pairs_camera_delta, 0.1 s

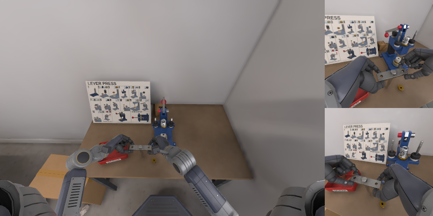R -65 207 638, -64 49 59, 2 -75 66, 14, tips 15 26 124, 15 67 126, 6 43 74, -10 40 66, -21 39 59. L -160 203 638, 63 51 59, -1 76 -65, 11, tips 15 -28 124, 15 -63 126, 7 -45 63, -10 -43 56, -22 -42 51. Base. Head 0 49. Camera 752, 0 -66 -75

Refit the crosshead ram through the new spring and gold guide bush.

R: position x=+0 y=+0 z=+0 grip=-14 thumb thumb_x=+0 thumb_y=+2 thumb_z=+0 index index_x=+0 index_y=-4 index_z=-1 middle middle_x=+0 middle_y=+0 middle_z=+0 ring ring_x=+0 ring_y=+0 ring_z=+0 little little_x=+0 little_y=+0 little_z=+0 | L: position x=+0 y=+0 z=-1 grip=-11 thumb thumb_x=+2 thumb_y=-20 thumb_z=-6 index index_x=+3 index_y=+20 index_z=-7 middle middle_x=+0 middle_y=+0 middle_z=+0 ring ring_x=+0 ring_y=+0 ring_z=+0 little little_x=+0 little_y=+0 little_z=+0 | base forward=+0 left=+0 turn_left=+0.0
